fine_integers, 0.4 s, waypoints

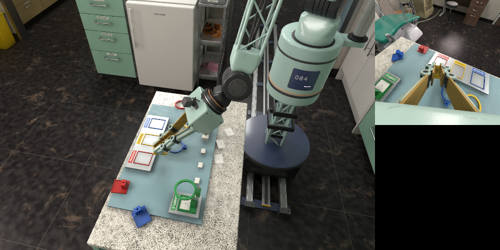R 753 -552 93, 27 -65 -70, -93 -36 -3, 13. Base. Camera 1276 -342 788, -67 -15 -73, -21 98 0
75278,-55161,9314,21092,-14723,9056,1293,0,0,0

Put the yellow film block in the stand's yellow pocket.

73490,-56616,9676,24251,-11643,9889,0,1,-1,1
